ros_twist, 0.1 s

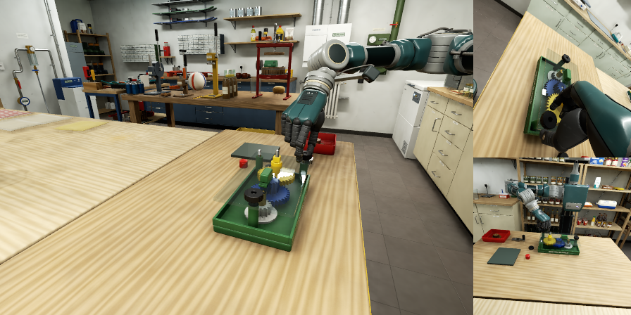R 438 -209 91, 0 -1 -100, 30 95 -1, 23, tips 15 20 124, 15 74 125, 6 43 74, -10 40 66, -22 39 59. Base. Camera 383 331 290, 35 -86 -37, -93 -38 -1

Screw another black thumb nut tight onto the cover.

twist: {linear: {x: 0.000, y: 0.000, z: 0.000}, angular: {x: 0.00, y: 0.00, z: 2.02}}
gripper: {position: 0.023}
thumb: {thumb_x: 0.000, thumb_y: 0.000, thumb_z: 0.000}
index: {index_x: 0.000, index_y: 0.000, index_z: 0.000}
middle: {middle_x: 0.000, middle_y: 0.000, middle_z: 0.000}
ring: {ring_x: 0.000, ring_y: 0.000, ring_z: 0.000}
little: {little_x: 0.000, little_y: 0.000, little_z: 0.000}
cmd_vel: {linear: {x: 0.000, y: 0.000}, angular: {z: 0.00}}
